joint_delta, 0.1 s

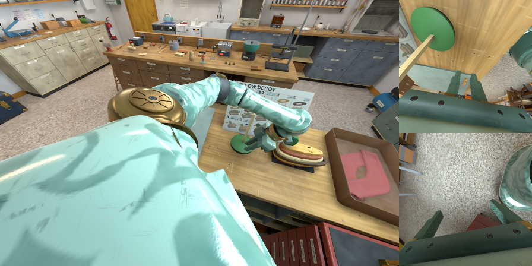R joints -39 0 8 104 19 -101 36, 16 -340 734, -37 -26 -89, 9 94 -31, 110. L joints 72 45 -88 90 132 -138 61, 393 328 993, -40 33 -86, -62 -79 -1, 23. Torso joints 447. Base. Head 69 48. Camera 62 73 1482, 24 62 -75, 93 -36 0

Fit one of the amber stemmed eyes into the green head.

L499539409571541491570500 B500500500
